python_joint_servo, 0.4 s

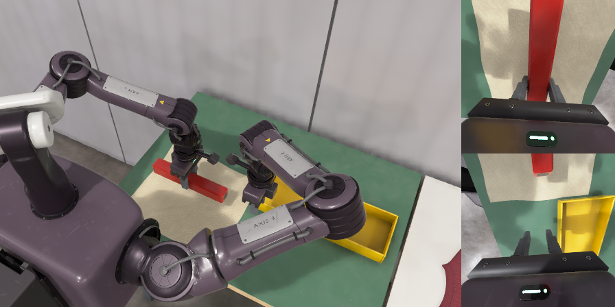R joints 116 46 -126 112 -68 10 62, 449 -220 141, 0 0 -100, 100 0 0, 32. L joints 96 12 -113 89 -69 6 77, 467 20 80, 0 0 -100, -100 0 0, 40. Torso joints 741. Base. Camera -167 -465 1162, 56 30 -77, 48 -88 0
right.servo_j([2.026, 0.799, -2.203, 1.949, -1.179, 0.180, 1.084])
right.gripper.move(0.032)
left.servo_j([1.680, 0.214, -1.967, 1.561, -1.199, 0.111, 1.350])
left.gripper.move(0.040)
torso.move(0.741)
base.move(0.000, 0.000, 0.000)

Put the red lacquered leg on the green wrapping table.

right.servo_j([2.026, 0.799, -2.203, 1.950, -1.179, 0.180, 1.084])
left.servo_j([1.588, 0.185, -2.011, 1.504, -1.129, 0.036, 1.321])
left.gripper.move(0.001)
